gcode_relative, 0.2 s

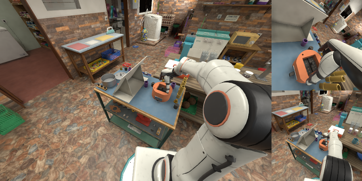R 640 2 149, 3 -1 -100, 96 29 2, 98, tips 21 -15 175, 21 147 177, 9 62 105, -14 57 94, -30 55 84. Base. Camera 22 167 666, 70 9 -71, 13 -99 0

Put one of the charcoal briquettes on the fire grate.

G91 G1 X2.2 Y-0.3 Z8.2 A0.0 B0.0 C0.3 S80.5
M100 (thumb) 0.0 11.6 0.0
M100 (index) 0.1 -9.7 0.7
